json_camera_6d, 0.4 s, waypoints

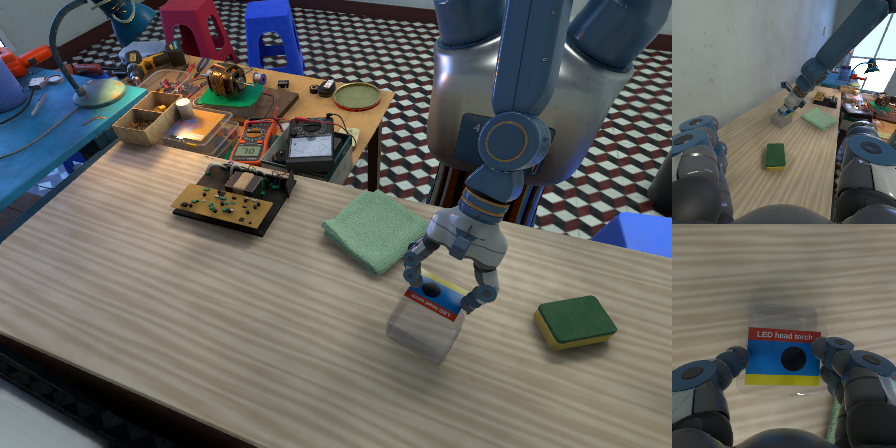R 156 86 579, -30 86 41, -82 -45 35, 63, tips 0 -44 116, 15 34 117, -15 48 118. L 549 -53 432, -99 15 5, -9 -81 58, 115, tips 0 72 116, 15 -71 117, -15 -71 117. Camera 598, -5 -66 -75
{"right": {"position": [0.156, 0.086, 0.579], "rotation": [-0.487, 0.235, -0.841, -0.822, -0.450, 0.350], "gripper": 0.063, "thumb": [0.000, -0.044, 0.116], "index": [0.015, 0.034, 0.117], "middle": [-0.015, 0.048, 0.118]}, "left": {"position": [0.549, -0.053, 0.432], "rotation": [-0.126, -0.564, -0.816, -0.094, -0.813, 0.575], "gripper": 0.115, "thumb": [0.000, 0.072, 0.116], "index": [0.015, -0.071, 0.117], "middle": [-0.015, -0.071, 0.117]}}

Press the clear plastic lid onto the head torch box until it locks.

{"right": {"position": [0.146, 0.102, 0.574], "rotation": [-0.494, 0.240, -0.836, -0.817, -0.457, 0.351], "gripper": 0.048, "thumb": [0.000, -0.039, 0.115], "index": [0.015, 0.034, 0.117], "middle": [-0.015, 0.040, 0.117]}, "left": {"position": [0.549, -0.053, 0.432], "rotation": [-0.126, -0.564, -0.816, -0.093, -0.812, 0.576], "gripper": 0.115, "thumb": [0.000, 0.072, 0.116], "index": [0.015, -0.071, 0.117], "middle": [-0.015, -0.071, 0.117]}}
